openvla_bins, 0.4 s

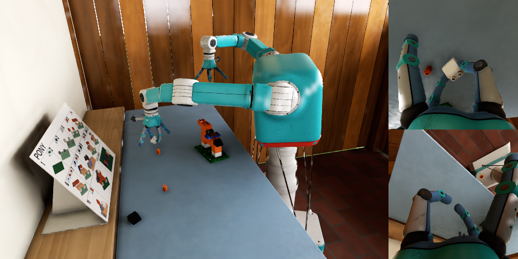R 88 -277 1622, 5 90 43, 8 43 -90, 11, tips 0 -13 111, 96 0 108, 0 12 111, -92 0 112. L -186 44 1342, 5 90 44, -69 -29 67, 25, tips 0 20 123, 80 0 120, 0 -19 122, -83 0 118. Base. Camera 651, -5 -90 -43

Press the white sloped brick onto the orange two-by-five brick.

128 128 128 128 128 128 24 128 128 128 128 128 128 128 128 128 128 128 128 178 69 98 134 240 182 20 128 128 128 127 128 129 128 128 128 129 128 128 128 128 128
